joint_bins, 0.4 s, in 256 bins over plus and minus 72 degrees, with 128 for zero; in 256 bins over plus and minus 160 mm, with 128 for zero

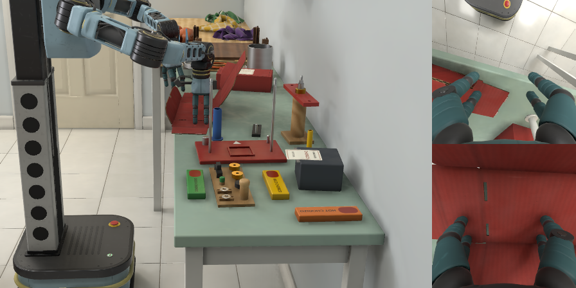R joints 72 36 -91 95 74 -80 -25, 468 -123 14, 1 0 -100, 7 100 0, 112, tips 19 -67 131, 19 67 130, -19 66 131, -19 -67 131. L joints 66 54 -86 125 63 -86 -1, 384 171 38, 11 4 -99, -28 96 1, 78, tips 19 47 130, 19 -48 130, -19 -48 131, -19 48 131. Torso joints 655. Base. Camera 327 -2090 644, 9 93 -35, 100 -9 2

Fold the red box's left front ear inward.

128 128 128 128 128 128 128 233 128 128 128 128 127 129 128 128 128 128 128 129 133 100 131 92 142 125 102 186 128 129 128 128 127 128 128 128 128 128 128 128 128 128 128 128
